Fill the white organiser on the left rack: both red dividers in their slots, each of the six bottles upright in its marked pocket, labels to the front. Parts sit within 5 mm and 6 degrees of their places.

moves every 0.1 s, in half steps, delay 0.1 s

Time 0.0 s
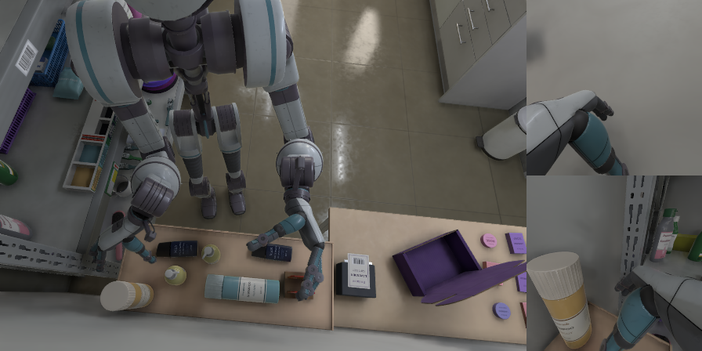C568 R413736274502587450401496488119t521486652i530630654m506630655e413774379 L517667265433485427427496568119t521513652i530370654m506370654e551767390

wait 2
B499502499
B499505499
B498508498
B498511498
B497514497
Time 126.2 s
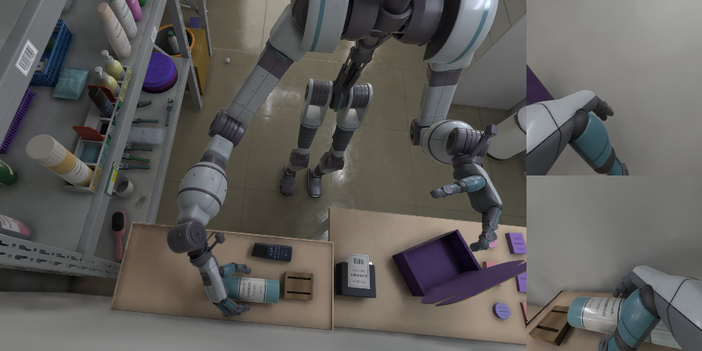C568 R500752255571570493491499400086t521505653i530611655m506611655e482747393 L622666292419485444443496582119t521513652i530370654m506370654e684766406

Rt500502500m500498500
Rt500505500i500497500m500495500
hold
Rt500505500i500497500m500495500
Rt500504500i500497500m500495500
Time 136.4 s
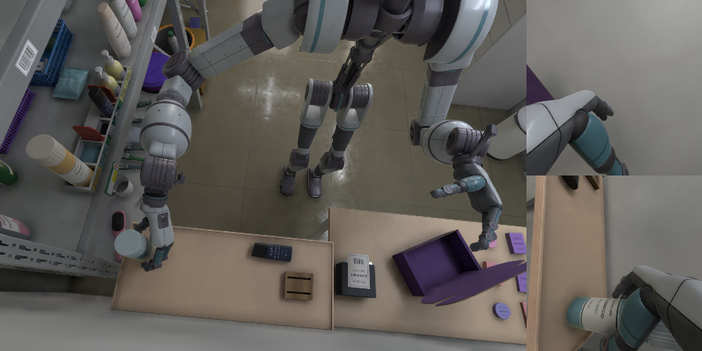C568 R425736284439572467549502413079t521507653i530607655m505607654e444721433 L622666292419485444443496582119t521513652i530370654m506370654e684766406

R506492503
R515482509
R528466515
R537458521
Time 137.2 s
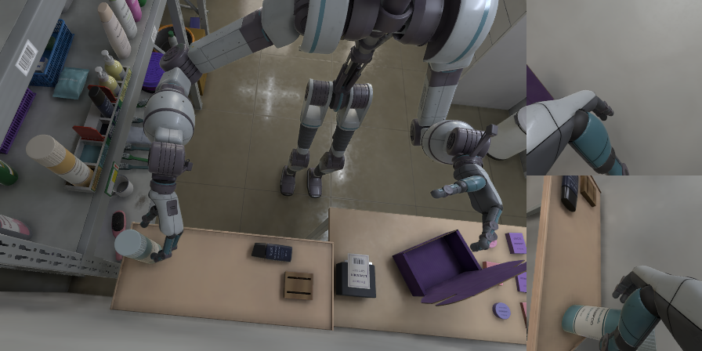C568 R434725290440571463554501416079t522508653i530608655m505608654e442717437 L623666292419485444444496582119t521513652i530370654m506370654e684766406

R498480524494466499500
R496482526494466499500
R494482523492466501500
R492482521491468503500
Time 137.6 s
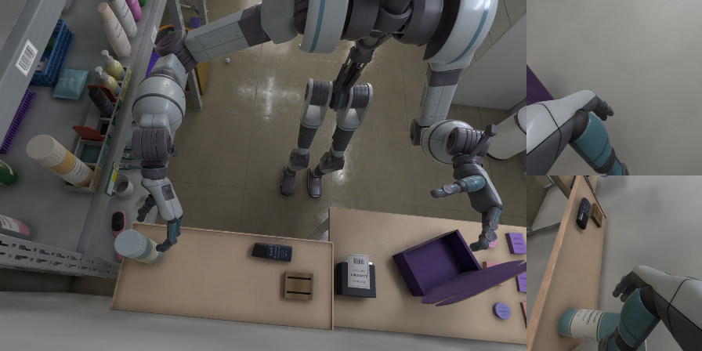C568 R434720295451570448571497430086t522505653i530611655m505611654e439712446 L622666292419485444444496583119t521513652i530370654m506370654e684766406

R488486520491470503500
R487488518489472504500
R485492516489474504500
R486494512491476506500
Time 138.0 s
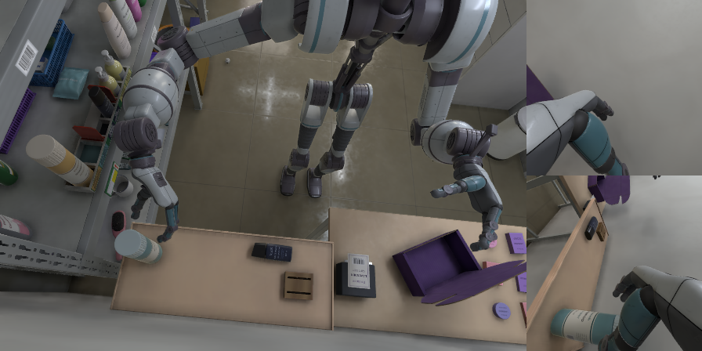C568 R432717298462564433585495447086t522505653i530611655m505611654e439712451 L622666292419485444444496582119t521513652i530370654m506370654e684766406

R486494510491476506500
R484496507491478506500
R485500505491478506500
R484500501490480508500
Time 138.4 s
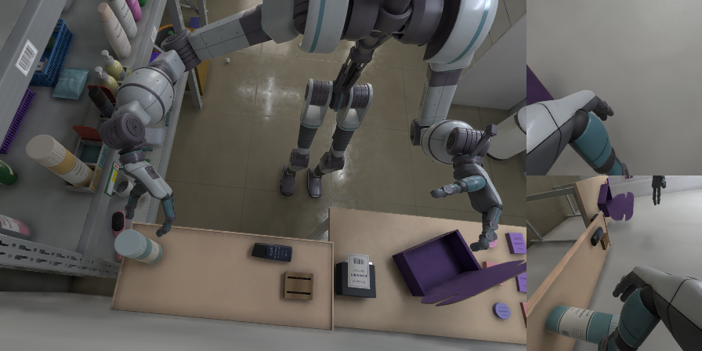C568 R430716300472558424592496462086t522505653i530611655m505611654e441716452 L622666292419485444444496582119t521513652i530370654m506370654e684766406

R484502499493480507500
R486502498493482507500
R489504494493484507500
R489508492495488505500
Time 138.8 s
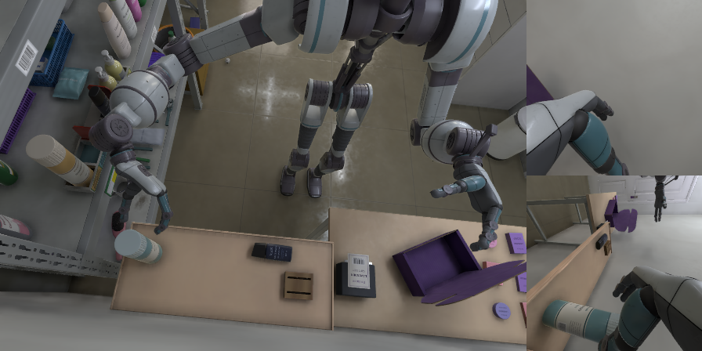C568 R427716299480552417597498476086t522505653i530611655m505611654e442718449 L622666292419485444443496582119t521513652i530370654m506370654e684766406

R493506493497492504500
hold
hold
hold
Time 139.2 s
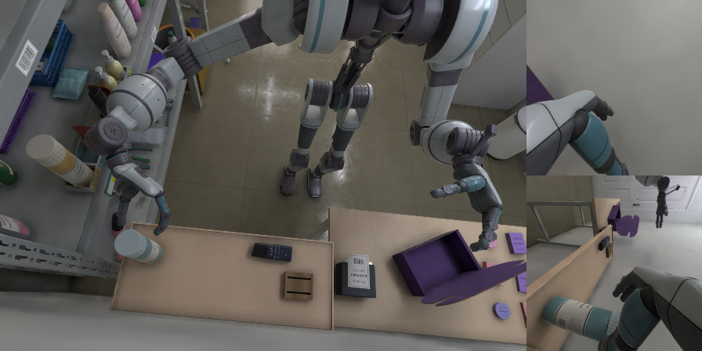C568 R426717298483550415598500481086t522505653i530611655m505611654e443719447 L622666292419485444443496582119t521513652i530370654m506370654e684766406

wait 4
R498500500
hold
hold
R494508489500496500500
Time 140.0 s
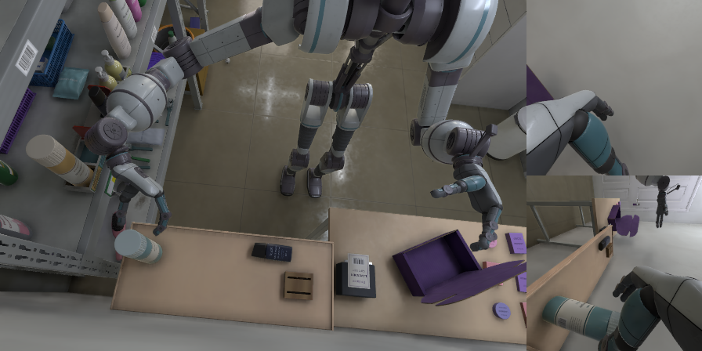C568 R426717298483550415598500481086t522505653i530611655m505611654e443719447 L622666292419485444444496582119t521513652i530370654m506370654e684766406

R489516480500494498500
R487522467502494498500
R487524461
R489522459
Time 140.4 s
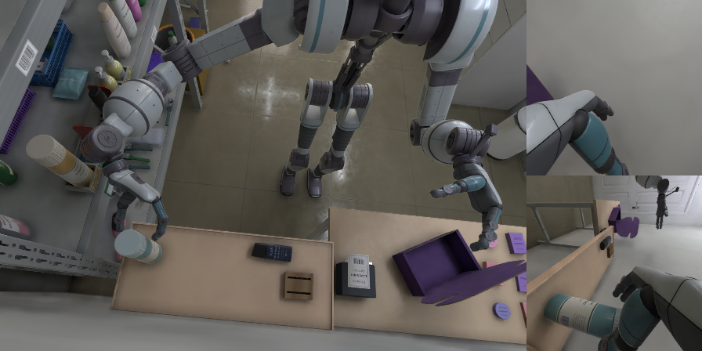C568 R424720293487551415599499484086t522505653i530611655m505611654e442718443 L622666292419485444443496582119t521513652i530370654m506370654e684766406

R494520464500500500500
R497516473
R497512481
R498506489
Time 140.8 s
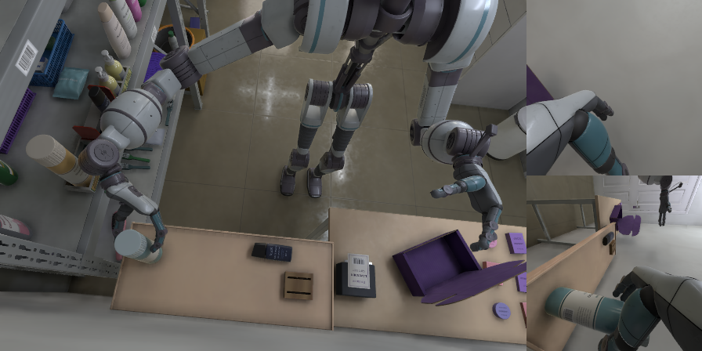C568 R423724286487551415599499484086t522505653i530611655m505611654e442718435 L622666292419485444443496582119t521513652i530370654m506370654e684766406

hold
hold
Rt500502500i500499500m500498500
Rt500505500i500496500m500495500
hold
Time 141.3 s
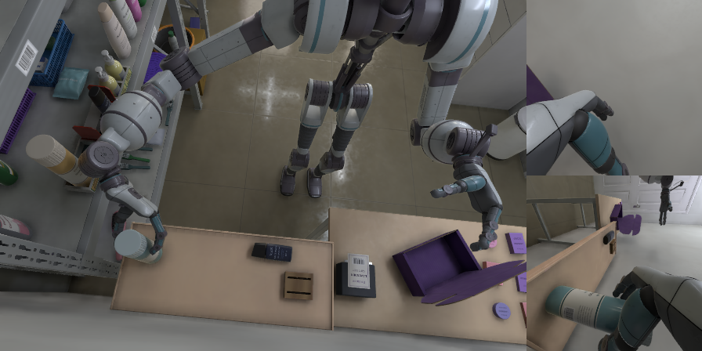C568 R423724286487551415599499484085t522505653i530611655m505610654e442718434 L622666292419485444443496582119t521513652i530370654m506370654e684766406

Rt500505500i500496500m500495500
Rt500504500i500496500m500495500
Rt500504500i500496500m500495500
Rt500504500i500496500m500495500
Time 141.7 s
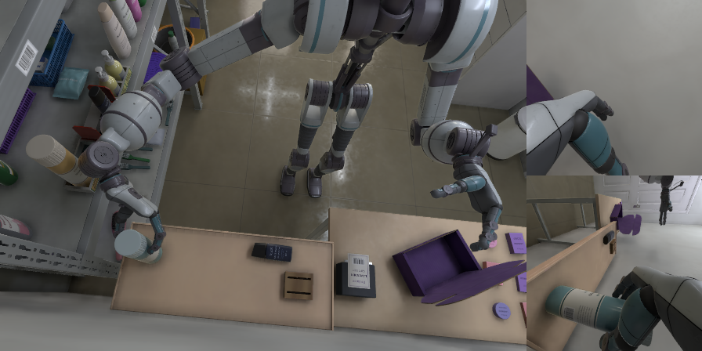C568 R423725286487551415599499484073t522511653i530605655m505604654e442718434 L622666292419485444444496582119t521513652i530370654m506370654e684766406

Rt500504500i500495500m500495500
Rt500504500i500495500m500495500
Rt500504500i500495500m500495500
Rt500504500i500495500m500501500
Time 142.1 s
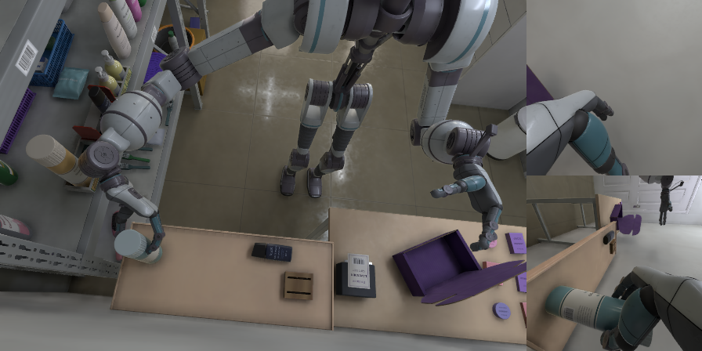C568 R423724286487551415599499484064t522516653i530600655m505599655e442718434 L623666292419485444443496582119t521513652i530370654m506370654e684766406

Rt500499500i500499500
Rt500510499i500494499m500496499
Rt501521497i500487498m501491498
Rt502530495i500481497m501488498
R500494500
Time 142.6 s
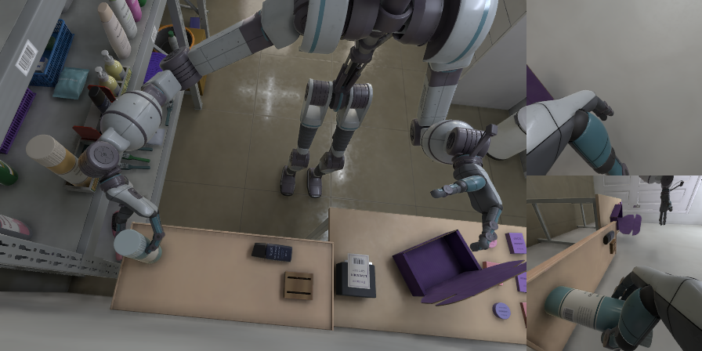C568 R423725286487551415599499484059t522518653i530598654m506597654e442718434 L622666292419485444443496582119t521513652i530370654m506370654e684766406

R500486502t502530494i500480497m500488498
R500476502
R502466500e489482502
R502462500
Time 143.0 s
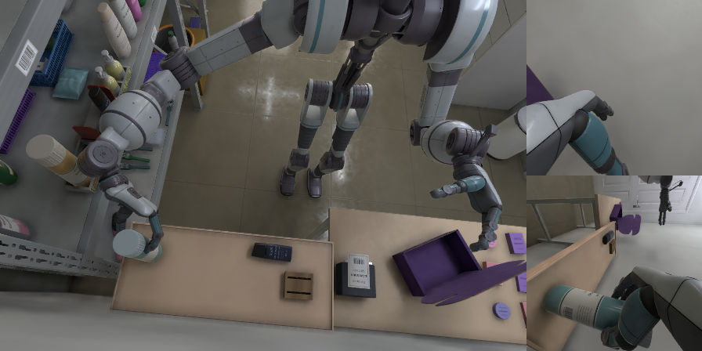C568 R423723286487551415599499484056t523519653i530596654m506595654e441717434 L622666292419485444444496582119t521513652i530370654m506370654e684766406

R502464502
hold
R500490502
hold
